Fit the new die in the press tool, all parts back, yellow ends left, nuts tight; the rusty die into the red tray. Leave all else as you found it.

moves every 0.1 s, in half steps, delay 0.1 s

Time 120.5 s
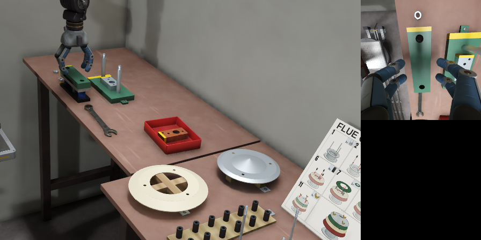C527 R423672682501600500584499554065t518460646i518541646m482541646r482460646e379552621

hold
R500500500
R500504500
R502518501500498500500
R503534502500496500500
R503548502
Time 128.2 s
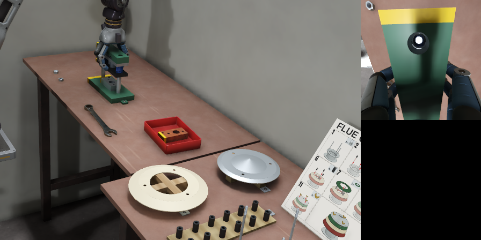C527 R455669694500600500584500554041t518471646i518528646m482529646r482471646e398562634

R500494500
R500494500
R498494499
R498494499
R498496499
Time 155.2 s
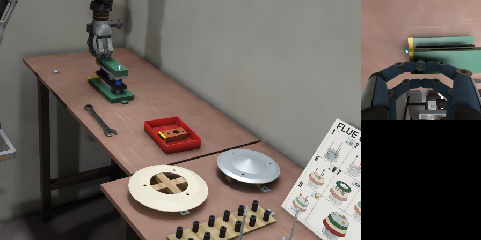C527 R443667705500600501554501416013t519485630i518514631m482506627r482493627e392561638

R502500520498614499500t500504498
R504502516499594502500t500502499i500495498m500499500r500501500
R504500509500552500500t501500500i500499500m500500499r500500499
R502500504500512500500t500499500i500501500
R501502498500484500500m500501500r500499500
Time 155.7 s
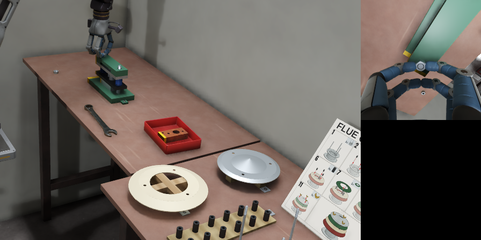C527 R442667709500600500461500408015t518485631i518515631m482507628r482493628e393563640

R500502493500454500500t500499499i500500499m500501500r500499500
R497500486500418500500t500498500i500500499m500502500r500498500
R499500483500394500500t500495500i500504499m500505500r500495500
R501498482500388500500t500493500i500508499m500512502r500488502
R507500483500388500500i500508499m500512502r500489502
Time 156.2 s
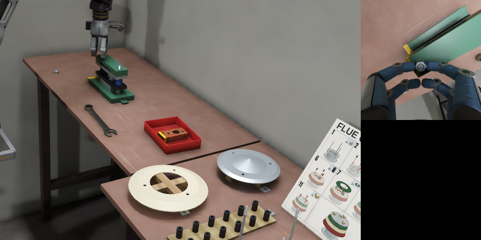C527 R442667707500600500515500401020t519482630i518518631m482509627r482491627e392562639

R511500486500386500500t500498500i500503500m500509502r500491502
R513500489500386500500i500499500
R515500490500388500500m500502501r500497501
R517502494499388502500t500501500
R518500497499386502500
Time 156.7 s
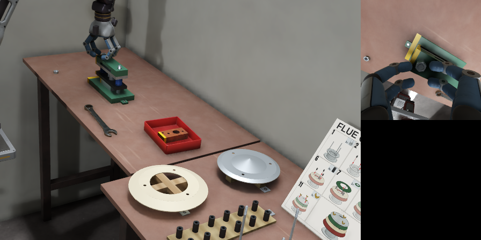C527 R445667703500600500594500465030t519477630i518523630m482521630r482479630e393562637

R518500501502386501500
R518500506502386501500
R515500509500386500500
R513500513500388500500
R510500515500388500500
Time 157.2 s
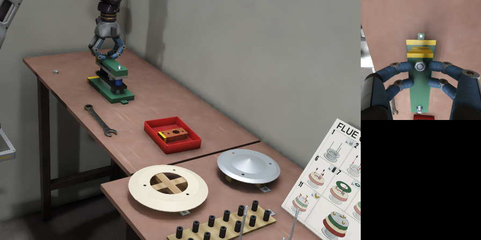C527 R450667704500600499575501566029t519478630i518522630m482521630r482478630e396563639

R506502517500386500500
R503498518502386501500
R500500519502388501500
R496500519503388499500
R490502517500386500500
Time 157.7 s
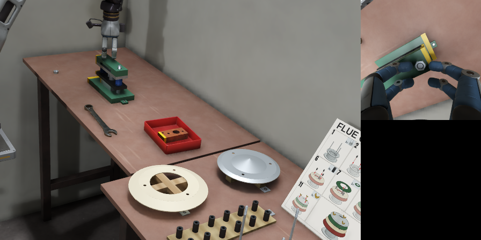C527 R451667708500600499489500599028t519478630i518522630m482521630r482478630e398566642

R487500513500386500500t500503500i500497500m500497500r500503500
R487500511500388500500t500507500i500494500m500496500r500506500
R484498507501388498500t500504500i500491500m500496500r500509500
R482500503502386501500t500503500i500495500m500496500r500504500
R486500501500408500500t500497500i500500501m500496500r500505500
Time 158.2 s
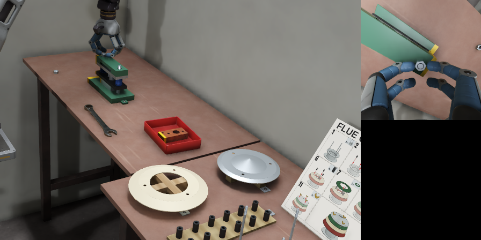C527 R448667712501600500404501528019t519483630i518518631m482518630r482483630e396566643

R494500499500454500500i500501499m500496500
R498500499t500500499i500497498m500498499r500502499
Rt500508497i500488494m500491495r500509495
R500500500500500500500t500513494i500481490m500485491r500515491
Rt500513494i500480489m500483490r500517490
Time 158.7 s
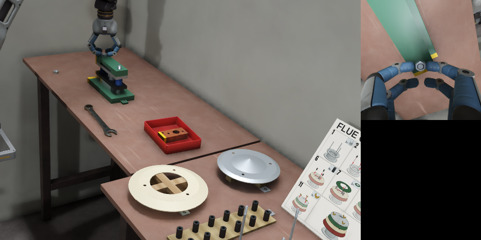C527 R446667712500600500401500487016t519483629i518515630m482513629r482489629e395565643

Rt500511494m500489494r500511494
R504500500500522500500t500513493i500478488m500488494r500512493
R513500501500568500500r500512493
R517500499500602500500t500511494i500480489m500489495r500511494
R519500495500614500500t499509495i500483491m500492496r500508496
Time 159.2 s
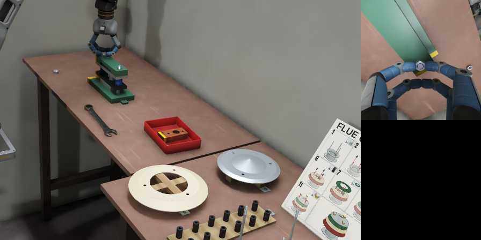C527 R447667712500600500400500510013t519485630i518514631m482507627r482494627e396566643

R517502491500616500500t499508496i500486492m500495497r500505497
R514502488498614499500t500506497i500488494m500498498r500503498
R511500486498614499500t500504498i500491496m500500499r500501500
R507500483500616500500i500492496m500501500r500499500
R504500481500616500500t500504498i500493497m500501501
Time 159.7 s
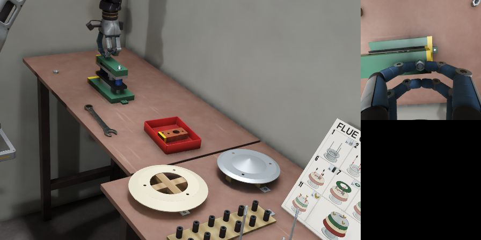C527 R451667709501600499461501592013t519485631i518514631m482507627r482494627e397566642

R500500481500616500500
R494500483500616500500i500491496m500499500r500501500
R490500482500616500500t500506497i500491495m500498499r500502499
R488500486499616502500
R483500490499614502500t500505497
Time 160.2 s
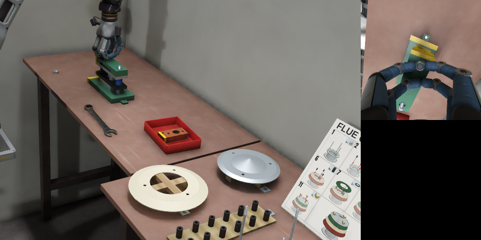C527 R451667705500600500556500583014t518484631i518514631m482508628r482493628e396564639

R482500494500614500500
R480500498498616499500
R480500502500616500500
R481500505500616500500
R483500509500616500500
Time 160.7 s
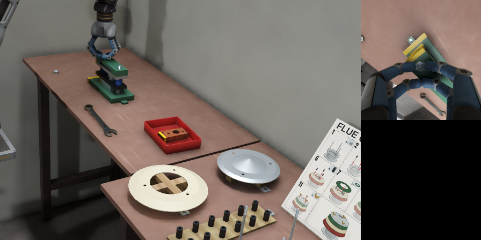C527 R446667703500600500598500478014t518485630i518514631m482508628r482494628e394562637

R485500514500616500500
R488500516500614500500
R492500518500614500500
R495500520500616500500
R502498520499616502500
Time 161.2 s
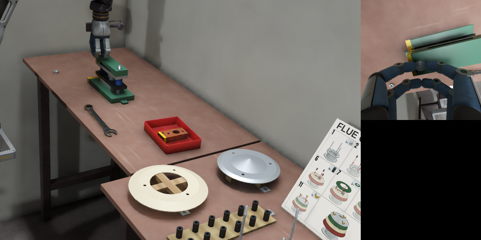C527 R442667706500600501526501403014t518485630i518514631m482508628r482494628e392562638

R504498516499594502500t500503499i500494498
R504500509498552499500t500501500i500499500m500499500r500501500
R502500504499512497500t500499500i500501500m500501500r500499500
R500500500500484500500
R499500495502456501500t500498499i500500499m500502500r500498500
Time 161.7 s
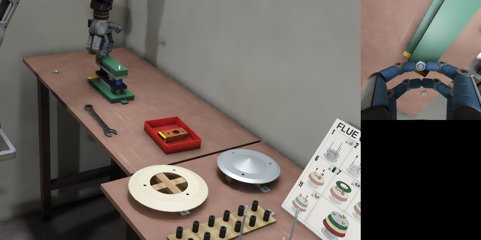C527 R442667709500600500460500408015t518484631i518515631m482508628r482494628e393563641

R498500487500424500500i500500499m500502500r500498500
R498498485500402500500t500495500i500504499m500505500r500495500
R500500484500394500500t500494500i500507499m500511501r500488501
R506500485500394500500t500496501i500507499m500510502r500488502
R509500485500394500500i500504499m500508502
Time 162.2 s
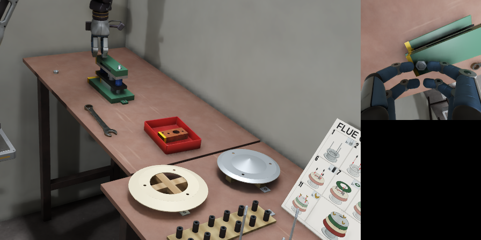C527 R442667706500600500531500405025t518479630i518520631m482513628r482488628e392562638

R513500487500394500500t500508501i500496500m500497502r500503502
R513500489500396500500t500509500i500496500m500496501r500503501
R515502495500396500500i500496501r500504501
R515500498502394501500t500499499i500496500m500495500r500505500
R514500499500414500500t500498499i500495500m500495500r500505500
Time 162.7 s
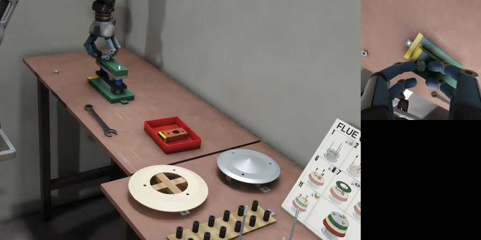C527 R445667703500600500597500474020t518484631i518520630m482516631r482484630e393562637

R509500501500456500500i500495500m500495500r500505500
Ri500495500
Ri500495500
R498500499t500502499i500497498m500497498r500503498
R498500499500502500500t500508496i500490494m500490494r500510494
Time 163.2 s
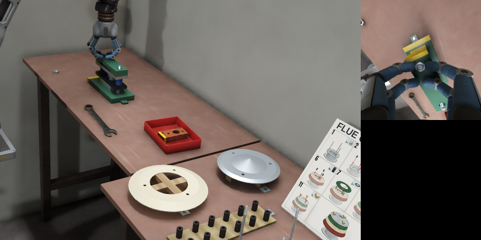C527 R447667703500600500599500514017t518482630i518515631m482511631r482489631e394562638

R498500499500508500500t500512493i500483489m500484489r500516489
R496500500500530500500t500512493i500481487m500484489r500516489
R488500500500564500500t500513493i500479487m500484490r500516490
R485500502500590500500
R484500504500598500500m500485491
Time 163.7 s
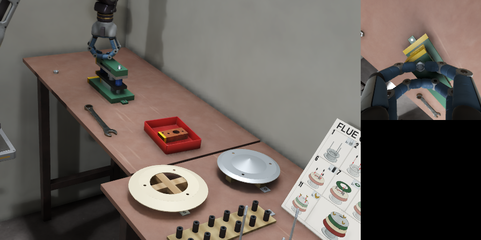C527 R446667703500600500599500488013t519485629i518514630m482505627r482494627e394562637

R486500508500598500500
R487500511499600502500
R488500512499600502500
R492502514500600500500
R496502514498590499500
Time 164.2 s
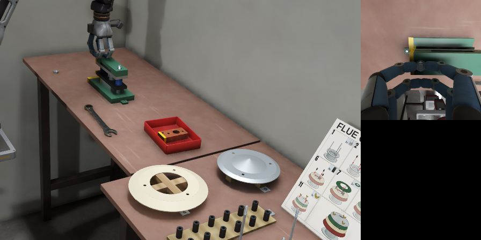C527 R443667705499600500549501413013t519486630i518515630m482505628r482495628e392562638

R497500512500570500500t500512494i500480488m500486491r500515491
R498500511500554500500
R499500509500548500500
R500502507500548500500t500510494i500480488m500487491r500513491
R502502508500550500500i500481489m500487492
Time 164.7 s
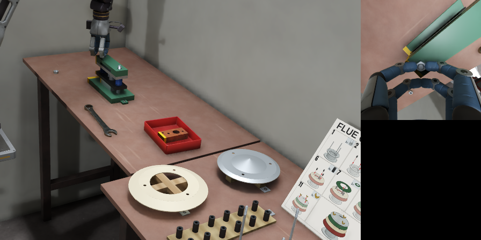C527 R442667708500600500486500401013t519486630i518515631m482505628r482495628e392563640

R500502507500540500500t500509495i500482490m500488493r500512492
R500502504500520500500i500483490m500489493r500511493
hold
hold
R500500500500500500500
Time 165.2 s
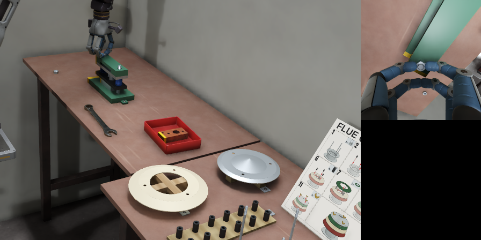C527 R443667709500600500459500409013t519486630i518515631m482505628r482495629e393563641

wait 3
R500500500
hold
hold
Rm500490493r500510493
Rm500491493r500509493
Rt500504498i500491496m500496497r500504497
R499500502500498500500t500501500i500499500m500502500r500498500
Rt500499500i500501500m500503501r500497501
hold
Rt500499499i500500499m500502500r500498500
Rt500499500i500500499m500502500r500498500
Rt500495500i500504500m500505500r500495500
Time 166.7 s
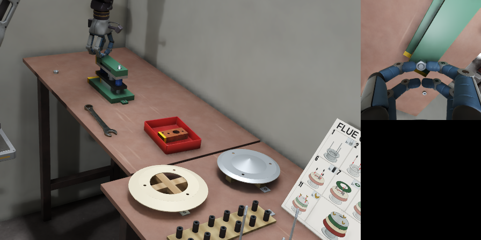C527 R442667709500600500460500408017t519484630i518517631m482508629r482492629e393563641

Rt500492500i500508499m500512501r500488501
R497492501500494500500t500493500i500510499m500513501r500487501
R493476503500486500500t500497500i500505499m500510501r500490501
R482474508500466500500i500501500m500505501r500495501
R467490513500438500500i500497501
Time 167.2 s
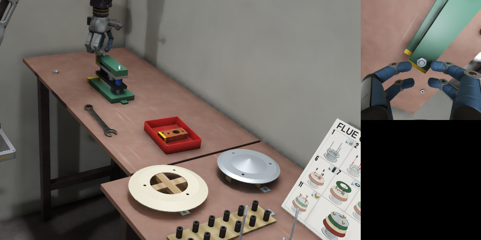C527 R441664710500600500468500405033t519477630i518526630m482522630r482478630e392563640

R457506518500418500500m500500501
R454512519500412500500
R453512521500410500500i500499500
R453512521502410501500
R452514518502410501500
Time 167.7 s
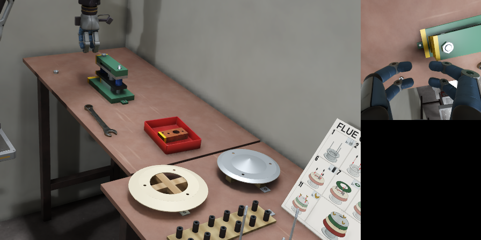C527 R429665715500600500544500410030t519477630i518523631m482523631r482477630e387562641

R452512518500408500500
R454512519500408500500
R454514519500410500500
R456514520500410500500
R457516518501410503500
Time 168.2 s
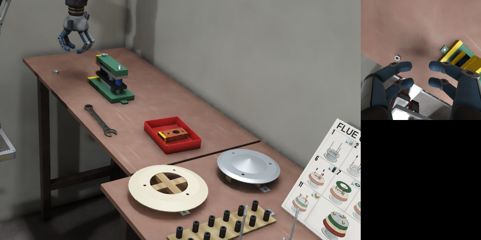C527 R416669720500600500597500475030t519477630i518523631m482522631r482477630e382562644

R458518517501410503500
R460518516500408500500
R465520516500408500500
R466522515502410501500
R472528511502410501500
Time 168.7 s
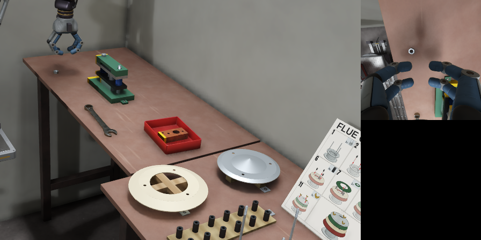C527 R405674725500600500582500558030t519477630i518523631m482522631r482477630e379563648

R479534508500408500500
R488542505500410500500
R495546501500414500500
R500548500500428500500
R500542500500450500500
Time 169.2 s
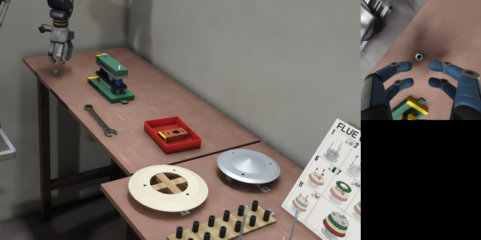C527 R401685726500600499512500599030t519477630i518523631m482522631r482477630e378566654

R500530500500472500500
hold
R500502500
hold
hold
R500510500502502501500
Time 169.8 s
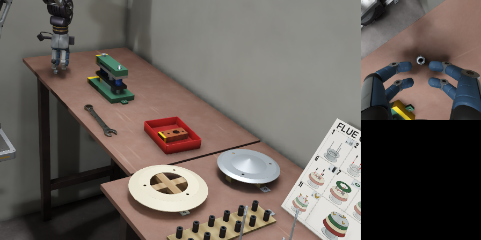C527 R401690726501600500494500600030t519477630i518523631m482522631r482477630e379569657

R500520500
R500524500499502502500
R500520500t500502500i500498500m500498500r500502500
R500518500t500505500i500495500m500495500r500505500
R500516500i500495500m500495500
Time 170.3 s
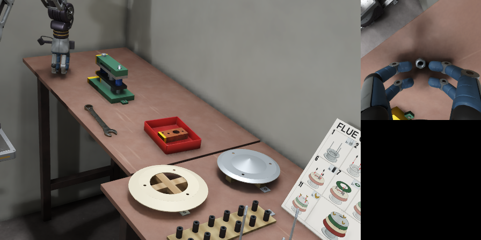C527 R401695727500600500496500600028t519478630i518522631m482522631r482478630e380571659

R500512500t500504500i500495500m500495500r500505500
Ri500495500m500495500r500505500
Rt499502500i500495500m500495500r500505500
Rt499503500i500495500m500495500r500505500
Rt500499500i500499500m500495500r500505500
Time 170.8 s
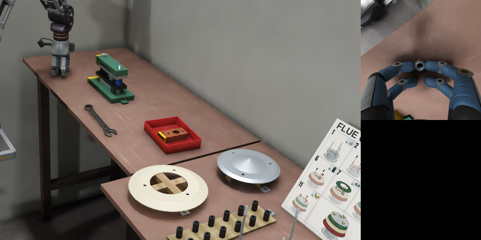C527 R401697727500600500496500600016t518483630i518515631m482514631r482486631e380572660

Rt500503498i500493496m500494497r500506497
Rt500508495i500485491m500488492r500512492
Rt500513492i500480487m500484488r500516488
R500496500i500482489m500488492r500512492
R500478500500492500500t500515493i500480488m500487492r500513492
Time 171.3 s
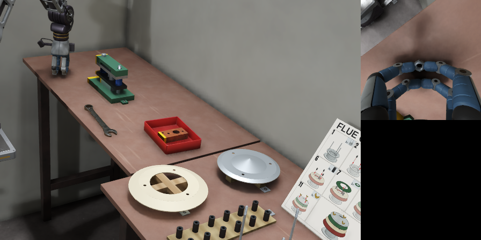C527 R401697726499600500496500600013t518484629i518513630m482506627r482494626e380572660

R500456500500484500500t500514493
R504430498500472500500
R509410496500462500500i500478487
R523404485502456501500
R539412474500452500500
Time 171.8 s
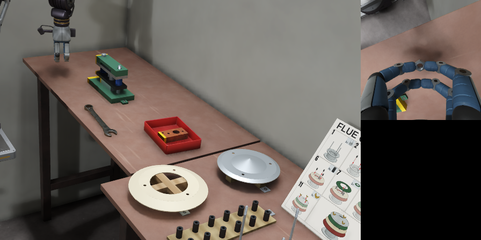C527 R403680726500600500472500596013t518485630i518513631m482506627r482494627e378566653

R556428464500450500500
R570446456500450500500
R580464447500454500500
R585478443500456500500
R588486443498458499500
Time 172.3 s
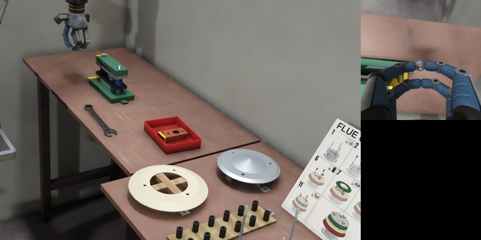C527 R421664714499600500432499574013t518485630i518513631m482506627r482494627e382559640

R586486442498460499500
R586488442500460500500
R588488443500460500500
R587488444498460499500
R585488443498460499500
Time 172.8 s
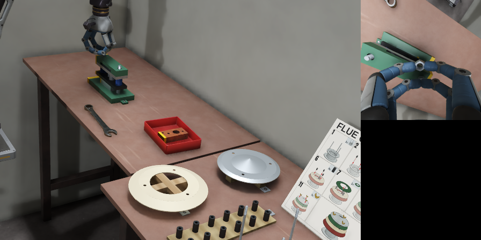C527 R445660698499600500410499543013t518485630i518513631m482506627r482494627e390558633

R582488444501462498500
R575492449501464498500
R555500463500474500500
R534512478498484499500
R515510490
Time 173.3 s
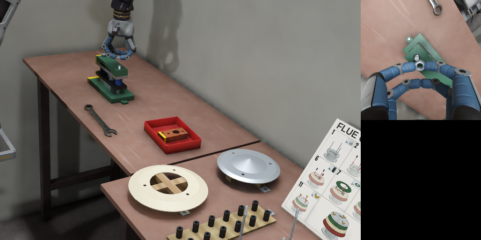C527 R464659685499600500401499514013t518485630i518513631m482506627r482494627e398560628

R504504498
Ri499478486
hold
hold
R499504502
R497510501
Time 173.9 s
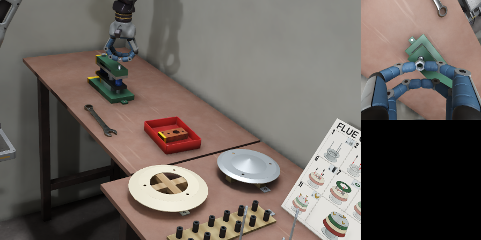C527 R465660684500600499401500512013t518485630i518513631m482506627r482494627e399560628

R498512499
R498510499
R499512502
R499512502
R500510500i499478486
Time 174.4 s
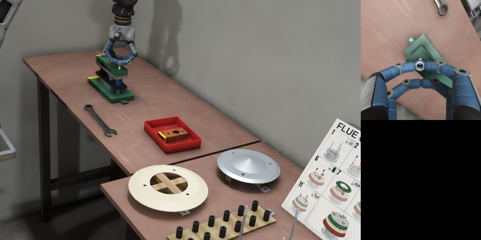C527 R464663685500600499401500512013t518485630i518513631m482506627r482494627e400561629

R500510500i499478486
R500510500i499478486
R500510500i499478486
Ri499478486
Ri499478486
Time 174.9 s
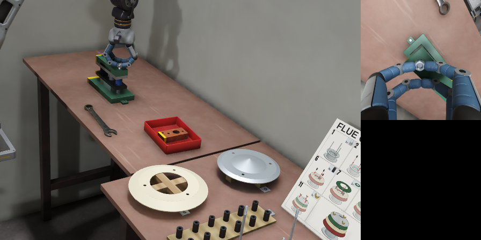C527 R464666685500600499401500512013t518484630i518513631m482506627r482494627e401561630

R500500500i499479486
Ri499479486
Ri499479486
Ri499479486
Ri499479486
Ri499479486
R504500500500526500500i499479486
R510500499500572500500i498479486
R515500495500604500500i498478486
R515502490500614500500i498479486
